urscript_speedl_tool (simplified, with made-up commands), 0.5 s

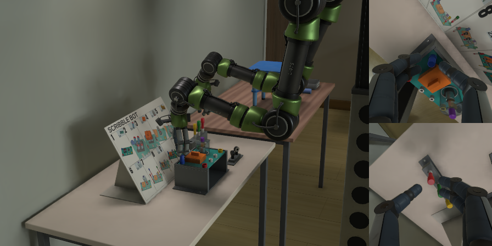R 65 667 2124, 0 100 0, 57 0 -82, 28, tips 0 -24 146, 12 22 146, -12 22 147. L -31 678 1690, 2 99 -12, -29 12 95, 29, tips 0 23 145, 12 -23 147, -12 -23 146. Base. Camera 1579, -1 32 95, 100 2 0

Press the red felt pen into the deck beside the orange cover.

right: speedl(in_tool([0.000, -0.001, 0.001, 0.00, 0.00, 0.00]), a=5)
right: rq_move(197)
right: set_thumb([0.000, 0.000, 0.000])
right: set_index([0.000, 0.000, 0.000])
right: set_middle([0.000, 0.000, 0.000])
left: speedl(in_tool([0.173, -0.101, -0.043, 0.03, 0.24, 0.61]), a=5)
left: rq_move(195)
left: set_thumb([0.000, 0.000, 0.000])
left: set_index([0.000, 0.000, 0.000])
left: set_middle([0.000, 0.000, 0.000])
set_base([0.000, 0.000, 0.000])
